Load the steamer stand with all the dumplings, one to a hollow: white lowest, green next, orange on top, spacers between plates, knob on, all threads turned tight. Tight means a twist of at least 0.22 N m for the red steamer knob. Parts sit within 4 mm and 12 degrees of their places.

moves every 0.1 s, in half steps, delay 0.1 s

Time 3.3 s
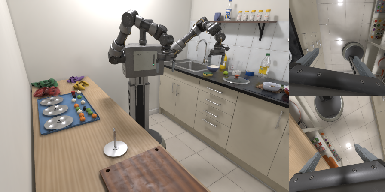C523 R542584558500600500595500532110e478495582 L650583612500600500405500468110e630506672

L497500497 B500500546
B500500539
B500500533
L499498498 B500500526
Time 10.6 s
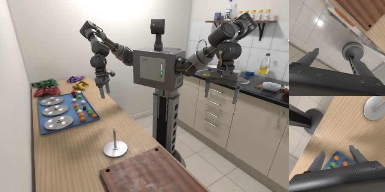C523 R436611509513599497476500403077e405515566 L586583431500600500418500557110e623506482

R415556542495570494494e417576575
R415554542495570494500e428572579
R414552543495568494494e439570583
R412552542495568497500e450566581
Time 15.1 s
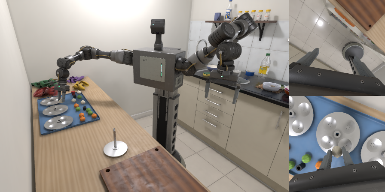C523 R334644561489595471408501539031e377561629 L586583431500600500418500557110e623506482

R403504552501512502500
R403502550500510503500
R418502542500508503500
R439500530500506500500
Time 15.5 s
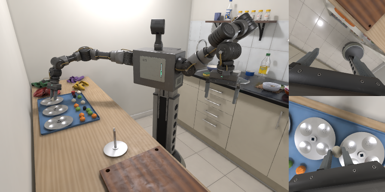C523 R314645572486595472411500546030e376563622 L586583431500600500418500557110e623506482

R467500517
R488498505501502502500
hold
hold
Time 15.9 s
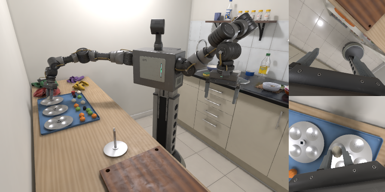C523 R306645576486595473412500548030e375565614 L586583431500600500418500557110e623506482

R501520502
R500542500
R498552501
R498546501500500500514
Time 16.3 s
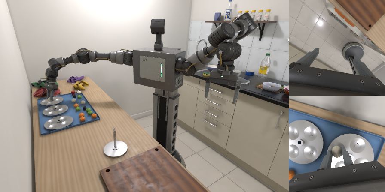C523 R306649576485595473412500548030e375567614 L586583431500600500418500557110e623506482

R501528502
hold
hold
R500494500
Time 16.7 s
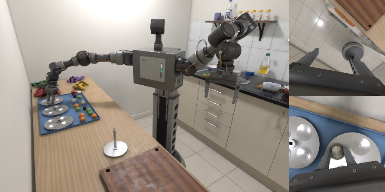C523 R306655576485595473412500548044e375570613 L586583431500600500418500557110e623506482

R503474500
R511456501
R547456503502502499500e505474569
R585470505503504497500e514488598
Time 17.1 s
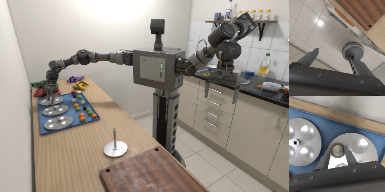C523 R306651576485595473413500548044e375567616 L585583431500600500418500557110e623506482

R607484507503506497500e522496604
R614494506505506496500
R616504505505506496500
R615502503505506496500
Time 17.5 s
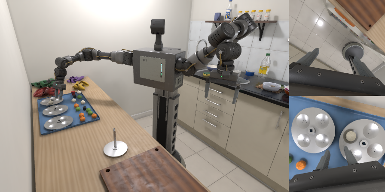C523 R326647577485596476414500552044e379566636 L586583432500600500418500557110e622506482

R618504503505506496500
R616502505505504496500
R617504506503504495500
R613504504503506495500
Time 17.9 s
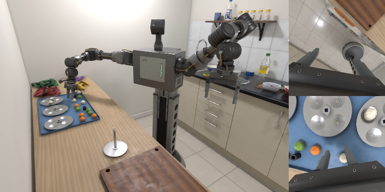C523 R350647578486597480417499555044e382568647 L586583431500600500418500557110e622506482

R598504504503506495500
R574502501505504496500
R541504502
R517502502
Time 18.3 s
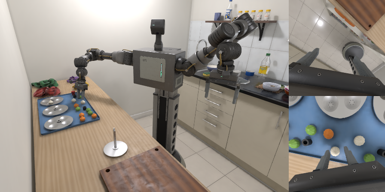C523 R369647579487598483419499558044e384569650 L586583431500600500418500557110e622506482

hold
R500500500
R500504500499500498497
R500518500500500500497
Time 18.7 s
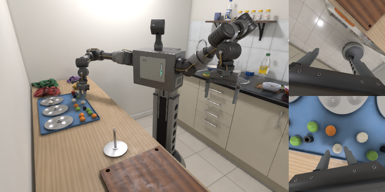C523 R371647579487598483419500558044e384569649 L586583431500600500418500557110e622506482

R500534500
R499544498500500500500
R498542501e498502494
R498526501e498500494
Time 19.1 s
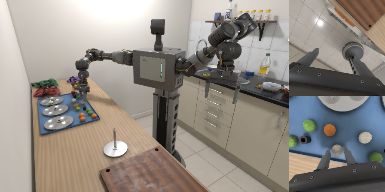C523 R371655579488598483419500558041e383570648 L586583431500600500418500557110e623506482

R500508500e497498497
hold
R500498500500500500497
hold
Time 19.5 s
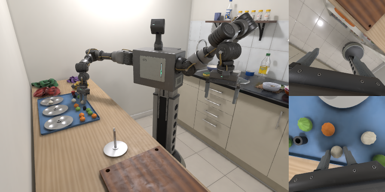C523 R371657579488598483419500558041e383570648 L586583431500600500418500557110e623506482

hold
R500500500500500500497
hold
R502500499500500500497
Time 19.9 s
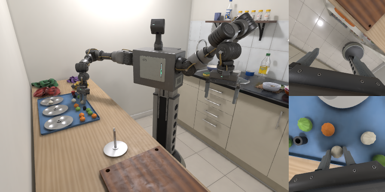C523 R371657579488598483419500558037e383570648 L586583431500600500418500557110e623506482

hold
hold
R500496500500500500497
R500474500
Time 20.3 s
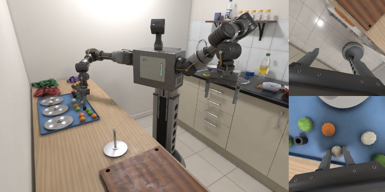C523 R371657579488598484419500558035e383570648 L586583431500600500418500557110e623506482

R496452501
R475440508500500500497
R451442513
R422464519
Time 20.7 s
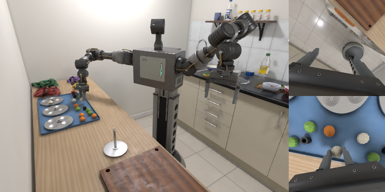C523 R369649579488598483419500558033e384568649 L586583431500600500418500557110e623506482

R403490524
R394504526500500500497
R393506524
R393504524
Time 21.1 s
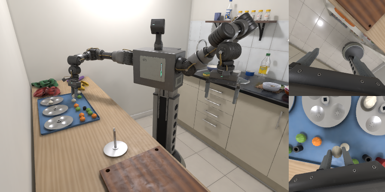C523 R351644584489598483419500558031e384568650 L586583431500600500418500557110e623506482

R394504526e484488462 Le498500501
R394504526e482484450
R396502525
R410502520
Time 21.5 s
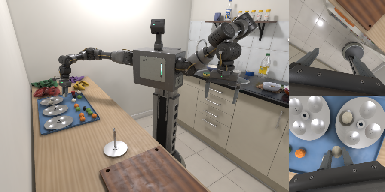C523 R329645589489598483419501558031e380566642 L586583431500600500418500557110e623506482

R432502515
R462502508
hold
hold
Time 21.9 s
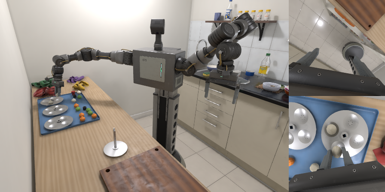C523 R315646593489598483419501558031e377565630 L586583431500600500418500557110e623506482

hold
R500518500
R500536500
R501548502
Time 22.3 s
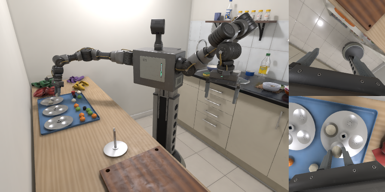C523 R315647593488598483419500558031e377565630 L586583431500600500418500557110e622506482

R500544500500500500513
R503526500
R502508499
hold
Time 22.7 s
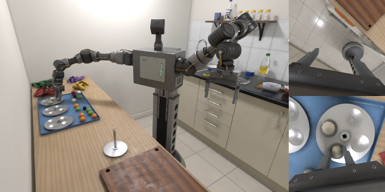C523 R315655593488598483419500558044e377569630 L586583431500600500418500557110e622506482

R500496500
R501480502
R506462501
R533458496497504503500
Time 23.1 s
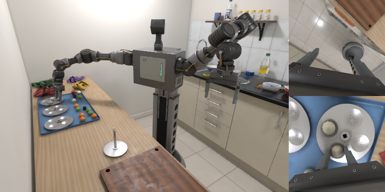C523 R315654593488598483419500558044e377568630 L586583431500600500418500557110e622506482

R565464490495508504500
R588478489494510505500
R595492489493510504500
R598502489493510504500
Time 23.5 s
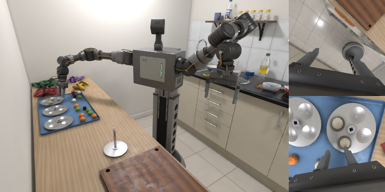C523 R329647591484597481422499562044e383568648 L586583431500600500418500557110e622506482

R593502487493510504500
R579502489495508504500
R560502491497506503500
R532500494497504500500
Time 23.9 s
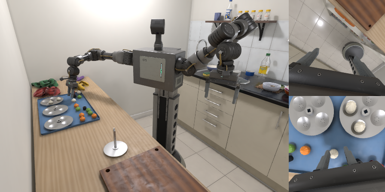C523 R344647589480595478426499567044e387570656 L586583431500600500418500557110e622506482

hold
R500502500
hold
hold
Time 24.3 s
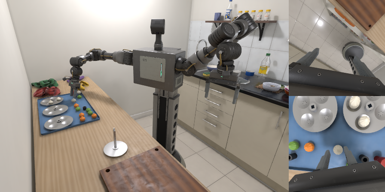C523 R348647588479595478427500568044e388571658 L586583431500600500418500557110e622506482

hold
R500518500
R500536500500500500497
R500544503
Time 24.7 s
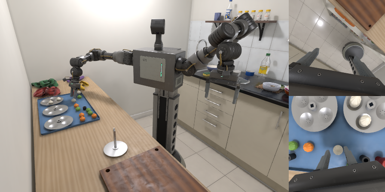C523 R349649588479595478427500568044e388571658 L586583431500600500418500557110e622506482

R500540503
R501526502
hold
hold
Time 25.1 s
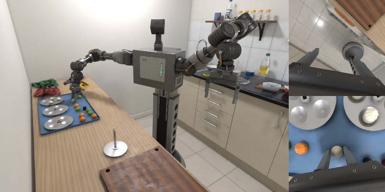C523 R348656589479595478427500568041e387572657 L586583431500600500418500557110e622506482

R500500500500500500497
hold
R500500500500500500497
hold
R500494500
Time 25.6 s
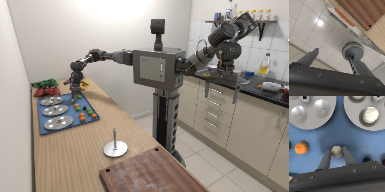C523 R349656588479595478427500568037e387572657 L586583431500600500418500557110e622506482

R500472500500500500497
R496448501
R470438507500508500500
R439446517500516500497
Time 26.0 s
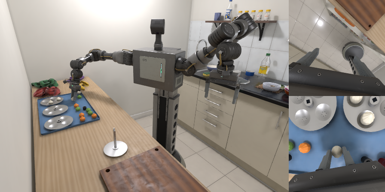C523 R348651589479595477427500568034e388571658 L586583431500600500418500557110e622506482

R410470523500522500500
R392494527500526500500
R384504529501528502500
R385506531501528502497e473484439 Le501500502
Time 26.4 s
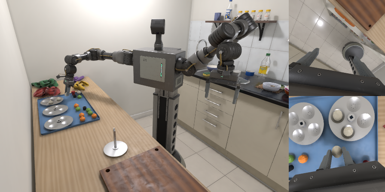C523 R329644594476595481440501580032e384569650 L586583431500600500418500557110e623506482

R385504531501528502500e470480426
R387502530500528503500
R404504525501524502500
R426504520501520502500
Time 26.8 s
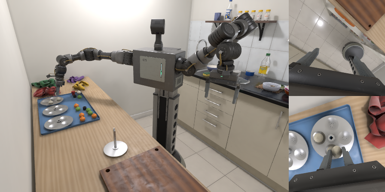C523 R308645599473595485454501589031e379566638 L586583431500600500418500557110e622506482

R455502512
hold
hold
hold
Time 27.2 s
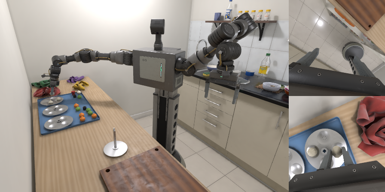C523 R298645602472595488462501593031e376567626 L586583431500600500418500557110e622506482

R500518500
R500538500
R498548501
R498544501500500500513
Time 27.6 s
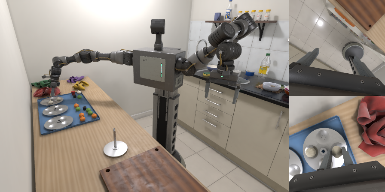C523 R298649602472595488462500593031e376569626 L586583431500600500418500557110e622506482

R501528502
hold
hold
R500494500
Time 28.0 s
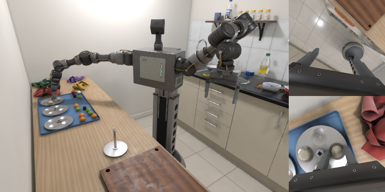C523 R298655602472595488462500592044e376572625 L586583431500600500418500557110e622506482

R501472502500502500500
R509452508500504503500
R539458528498514504500
R567472549498524507500
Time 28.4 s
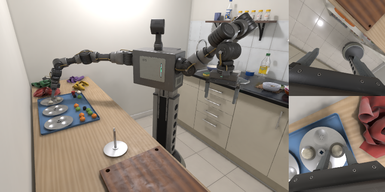C523 R299649603470595489464500593044e378568634 L585583431500600500418500557110e622506482

R584486563498532510500
R589494566496534511500
R593500568498536510500
R595502567499534511500
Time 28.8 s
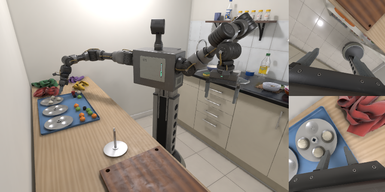C523 R314646614463593494483500599044e387570656 L586583432500600500418500557110e622505482

R596502568499536511500
R596502571501536510500
R583502561501530507500
R565502550501524507500e539488538
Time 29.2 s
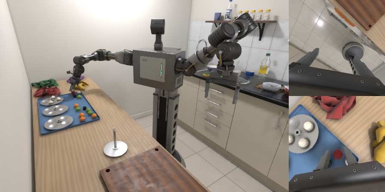C523 R334646628454589504509500600044e400574674 L586583431500600500418500557110e622505482

R540502529501516504500
hold
hold
hold
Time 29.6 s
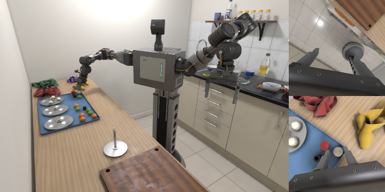C523 R343646635452587510520500598044e406573680 L586583431500600500418500557110e622506482

hold
R501500502
R501500502500496500500
R500500500500490500500
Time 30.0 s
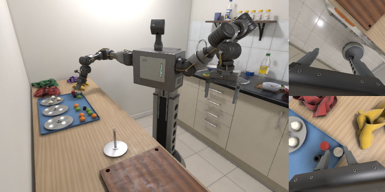C523 R343647635452587510520500598044e406573679 L586583431500600500418500557110e622506482

R499500498500482500500
R499500498500472500500
R500500500500466500500
R500500500500464500500
